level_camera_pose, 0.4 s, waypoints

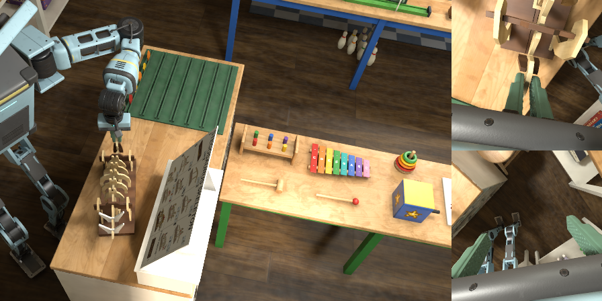R -614 1194 479, 0 100 0, -64 0 -77, 110. L -274 1417 1049, -1 100 -1, -100 -1 -10, 10. Base. Camera 1567, 8 81 58, 100 -9 0
R346798370500600500436500423110 L432854512499600499400499490010 B500500500

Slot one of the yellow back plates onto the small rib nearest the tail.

L432853512499600499400499490022
